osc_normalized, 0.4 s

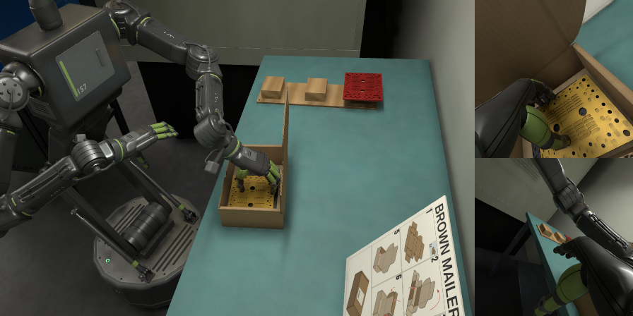R 336 -50 966, 10 47 -88, 17 86 48, 96, tips 15 -12 123, 21 101 126, 4 106 125, -12 106 121, -28 104 102. L 627 -2 881, 0 0 -100, -93 -38 0, 70, tips 15 -4 125, 21 -89 125, 4 -90 125, -12 -91 122, -27 -90 109. Base. Camera 1015 -592 1690, -43 58 -69, 86 50 -11

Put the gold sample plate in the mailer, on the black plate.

[0.001, 0.001, 0.000, 0.000, 0.000, 0.000, -1.00, 0.000, 0.000, 0.000, 0.000, 0.000, 0.000, 0.000, 0.000, 0.000, 0.000, 0.000, 0.000, 0.000, 0.000, 0.000, -0.120, -0.007, 0.348, 0.000, 0.000, 0.000, 0.00, 0.001, -0.047, 0.000, 0.000, 0.048, 0.000, 0.004, 0.040, 0.005, 0.000, 0.069, 0.000, 0.003, 0.045, 0.002, 0.000, 0.000, 0.000]
